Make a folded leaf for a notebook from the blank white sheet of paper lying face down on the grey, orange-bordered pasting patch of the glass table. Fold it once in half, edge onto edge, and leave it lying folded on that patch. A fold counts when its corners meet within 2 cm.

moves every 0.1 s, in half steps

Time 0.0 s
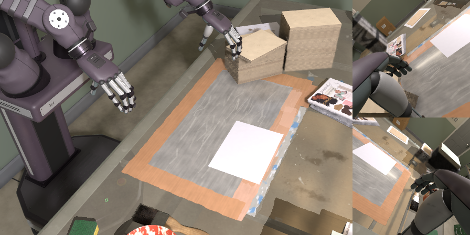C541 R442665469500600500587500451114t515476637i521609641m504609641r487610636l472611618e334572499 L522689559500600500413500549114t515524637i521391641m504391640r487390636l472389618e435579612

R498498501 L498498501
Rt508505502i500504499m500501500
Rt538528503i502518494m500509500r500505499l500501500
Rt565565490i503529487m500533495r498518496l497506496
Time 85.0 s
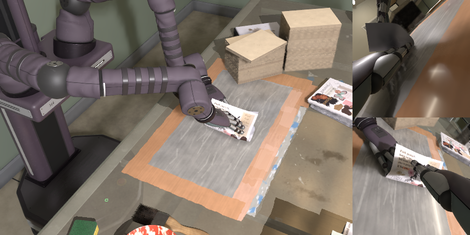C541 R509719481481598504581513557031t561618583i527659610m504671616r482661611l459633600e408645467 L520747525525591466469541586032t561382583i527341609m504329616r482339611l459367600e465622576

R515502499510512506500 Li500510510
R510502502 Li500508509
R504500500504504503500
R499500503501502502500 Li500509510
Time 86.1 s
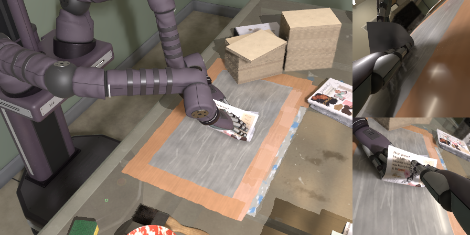C541 R511720481478597509583514554031t561618583i527659610m504671616r482661611l459633600e412648471 L520746526526590466469541586031t561382583i527341610m504329616r482339611l459367600e465622576

R504508513
R506508513
R506510513
R505510511 Li500508508
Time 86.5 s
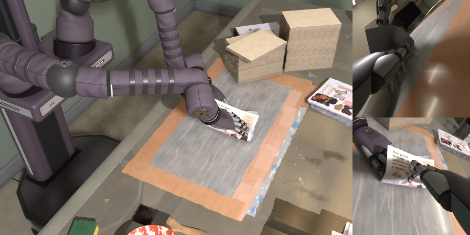C541 R512721483478597509583514554031t561618583i527659610m504671616r482661611l459633600e413649472 L520746526526590466469541586032t561382583i527341610m504329616r482339611l459367600e465622576

R504510512
R504508512
hold
hold
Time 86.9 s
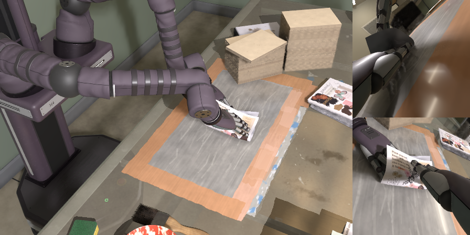C541 R513723485478597509583514554031t561618583i527659610m504671616r482661611l459633600e414650474 L520746526526590466469541586032t561382583i527341610m504329616r482339611l459367600e465622576

hold
hold
R501502506
R504504512
R505508515
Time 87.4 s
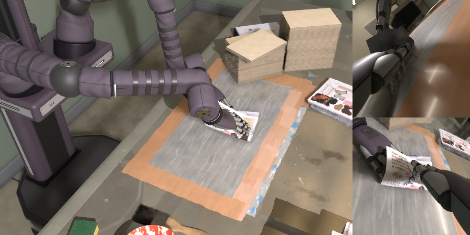C541 R513724486478597509583514554031t561618583i527659610m504671616r482661611l459633600e414650474 L520746526526590466469541586032t561382583i527341610m504329616r482339611l459367600e465622576

R506508517
R505510515
R505510515
R505510515
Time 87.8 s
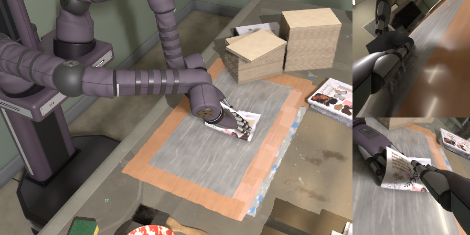C541 R515726488478597509583514554031t561618583i527659610m504671616r482661611l459633600e416651476 L520746526526591466469541586032t561382583i527341610m504329616r482339611l459367600e465622576

R504508513
R503504510
hold
hold
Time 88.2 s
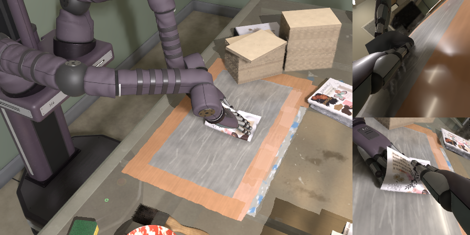C541 R515727490478597509583514554031t561618583i527659610m504671616r482661611l459633600e417652477 L520747526526591466469541586032t561382583i527341610m504329616r482339611l459367600e465622576

hold
R498504501
R498506501
R499510503
R499508503
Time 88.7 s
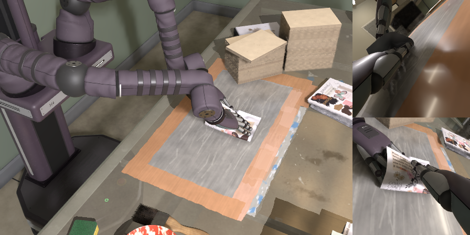C541 R516728490478597509583514554031t561618583i527659610m504671616r482661611l459633600e417652478 L520747526526591466469541586032t561382583i527341610m504329616r482339611l459367600e465622576

R500508504
R501504506
R502502508
R504500509 Li501508508
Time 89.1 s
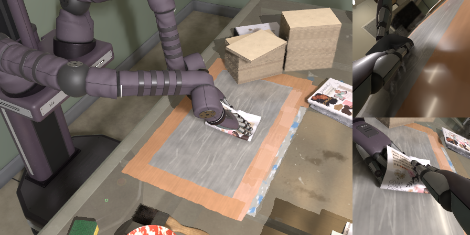C541 R516729491479597509583513554031t561618583i527659610m504671616r482661611l459633600e417653478 L520746526525591466469541586032t561382583i527341610m504329616r482339611l459367600e465622576

R505500511
R505500511
hold
hold
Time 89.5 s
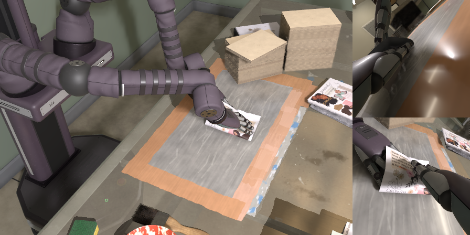C541 R517729492479597509583513554031t561618583i527659610m505671616r482661611l459633600e418654480 L520747526525591466469541586032t561382583i527341610m504329616r482339611l459367600e465622576

hold
Rm499500500
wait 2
L495506503504500504500i500508508
L495508503504500509500
L492508502504500512500
L492510502502500513500
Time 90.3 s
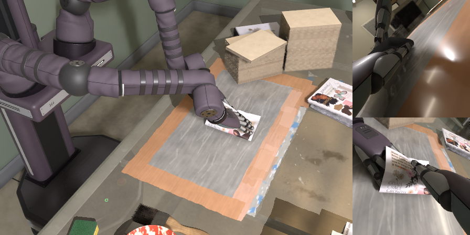C541 R517729492479597509583513554031t561618583i527659610m504671616r482661611l459633600e418654480 L519747525523591465468541585032t561382583i527341609m504329616r482339611l459367600e466622577

L492510502502500513500
L492510502502502513500m500501500
L495508503503502510500m500501500l499497496
L495508503m500502501l499496495
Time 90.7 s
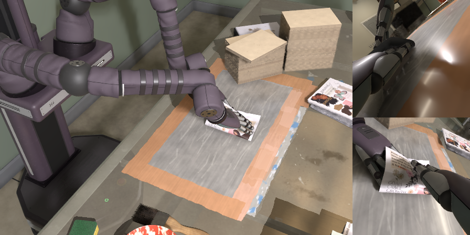C541 R517729492479597509583513554031t561618583i527659610m504671616r482661611l459633600e418654480 L518747525518591463466541585032t561382583i527340609m504328615r482339611l459367600e467623579

Li501509509l499496494
Lm500502502l499496494
Ll500500499
Li501509509
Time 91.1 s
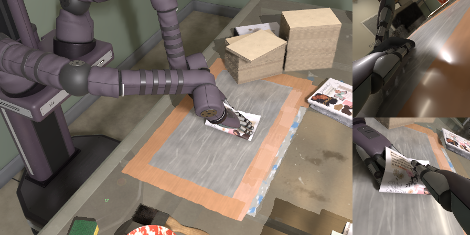C541 R517729492479597509583513554031t561618583i527659610m504671616r482661611l459633600e418654480 L518747525517591462465541584031t561382583i527341610m504329615r482338611l459366600e467623580

Lm500502503l500501500
Li501509509
R497500504 Li501509510l499496494
R498502505 Ll499496493
Rm499499501 Li501508509l499496493
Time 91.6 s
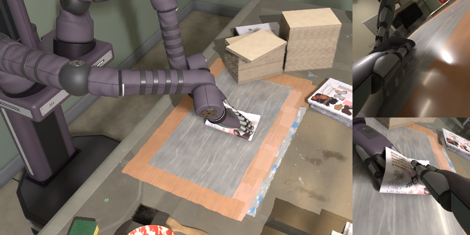C541 R517729492479597509583513554031t561618583i527659610m504671616r482661611l459633600e418654480 L518747525517591462465541584032t561382583i527341610m504329616r482339611l459365598e467623580

R501502506 Lm500502503l499497496
R502502508 Li501508508l500501500
R502502513 Li502507508
R502502513m499500500e508512512 Lm500502502l500501500
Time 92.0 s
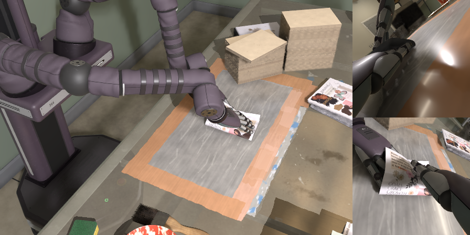C541 R518729493479597509583512554031t561618583i527659610m504670616r482661611l459633600e419654480 L518747525517591462465542584032t561382583i527341611m504329616r482339611l459367601e467623580

R500502513 Li502507507m500502502l499496495
Li502506506l499496494
Ll499496493
R498502505 Li502507507l499497496
Lm501503503l499498497
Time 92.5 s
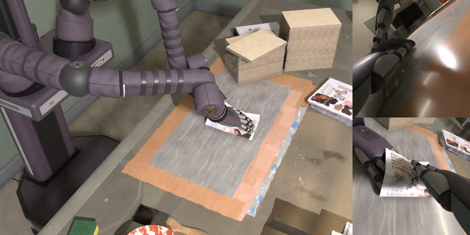C541 R518729494480597509583512554031t561618583i527659610m503671616r482661611l459633600e419655480 L518747525517591462465541584032t561382583i527340610m504329615r482339611l459366599e467623580

Ll500501501
Rm501500500 Li501508507
Ll499497496
Lm500503503l499496494
Ll499496494
L495512503506502504500
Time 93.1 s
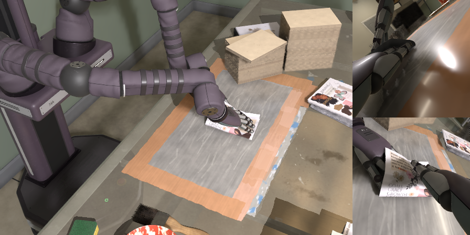C541 R518729495480597510584512554031t561618583i527659610m504671616r482661611l459633600e419655480 L518747525517591462465541584031t561382583i527341610m504329615r482339611l459366599e467623579

L492514502m501503504l500501500
R496500506 Li502507508
R498500510 L493512504507500505500i502507508l500501500
R497502513 Ll500497495
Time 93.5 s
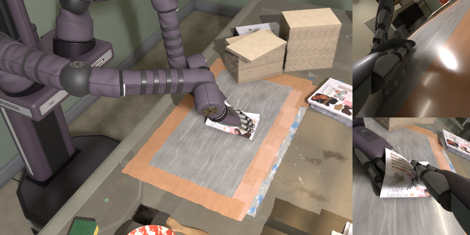C541 R518729495480597509584512554031t561618583i527659610m504671616r482661611l459633600e419655480 L518747525517591462465542584031t561382583i527341610m504329616r482339611l459367600e468624580

R498502514 L493514504507502505500i501507508l499496495
R499502516 Li501507508m501504504l499496494
R499500516 L494512501m501504505l499500498
R499500516 Ll500500498
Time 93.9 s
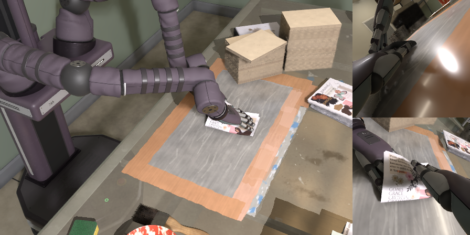C541 R519729497480597509584512553031t561618583i527659610m504671615r482661611l459633600e419655481 L518747525517590461465543583032t561382583i527340610m504328615r482338610l459366599e468624580

R498500514 Li501507508m501505506l500500499
Rm501500501 Li501507507m501504505l500500498
R497502508 Li501506506m501504504l499497494
Rm501499502 Lm501503503l498496493
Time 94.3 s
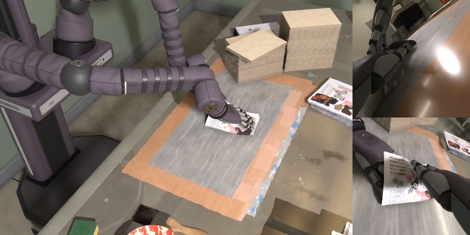C541 R519729498480597509584512553032t561618583i527659610m503672615r482661611l459633600e419654481 L518747525517590461465543583032t561382583i527340610m504328615r482338611l459365598e468624580

Li501507507l498495491
Rm502499501 L495510503m502505506r500501501l499499497
Rm502500499 Ll500501500
Lm502506506
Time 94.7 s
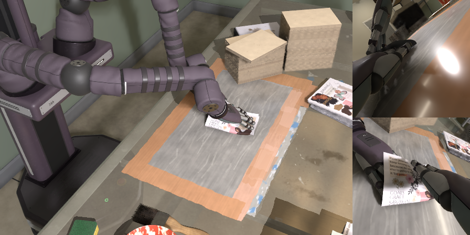C541 R519729498480597510584512553031t561618583i527659610m504671616r482661611l459633600e419654481 L518747525517590461465543583032t561382583i527341610m504328615r482339611l459366599e468624580

Li501508508m502505505l501501500
Lm502505506r499501501l500497496
R495502503 Lm502505506l500497495
Rm501501497 Li501507507l499497494
Rm501501497 Lm502505505l500500498
